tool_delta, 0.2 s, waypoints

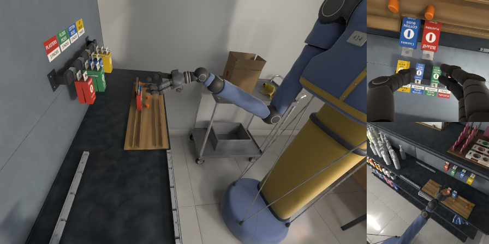R -112 416 793, -96 26 -11, 14 10 -98, 54, tips 0 -39 177, 15 38 178, -15 37 178. Base. Camera 583, 9 63 77, 99 -14 0

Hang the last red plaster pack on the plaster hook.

R527499506500500499499i500500500m500500500 B500500500
